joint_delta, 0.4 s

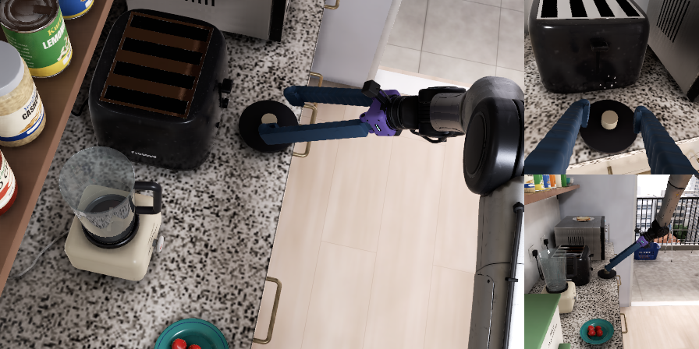R joints 84 62 86 82 43 45, 396 -880 89, 70 -23 -68, -32 -95 0, 85. Torso joints 346. Camera 350 -34 1478, 4 -45 -89, -98 -20 6

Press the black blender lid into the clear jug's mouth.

R493515486505497500488
